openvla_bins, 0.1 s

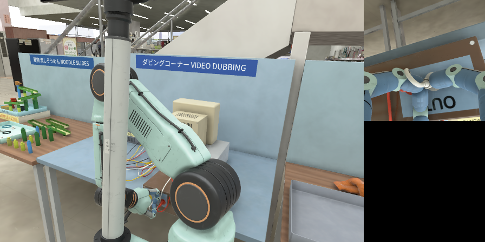R -111 332 875, 43 39 81, -34 -76 55, 6, tips 0 -9 131, 14 7 134, -8 -1 130. Base. Camera 622, 4 -96 -29

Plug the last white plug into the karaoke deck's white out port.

128 127 130 128 128 128 0 128 129 127 128 128 128 128 128 127 128 128 128
